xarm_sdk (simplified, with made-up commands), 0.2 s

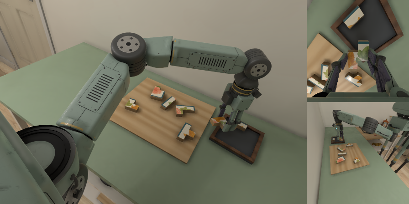R 779 -162 79, -1 0 -100, -57 -82 1, 55. Base. Camera 219 -235 581, 59 44 -68, 66 -75 9
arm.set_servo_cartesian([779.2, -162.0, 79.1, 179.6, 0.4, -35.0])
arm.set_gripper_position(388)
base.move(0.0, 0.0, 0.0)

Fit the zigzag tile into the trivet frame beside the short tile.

arm.set_servo_cartesian([806.9, -195.6, 77.1, 180.0, 0.1, -18.0])
arm.set_gripper_position(353)
base.move(-0.1, 0.0, 0.0)
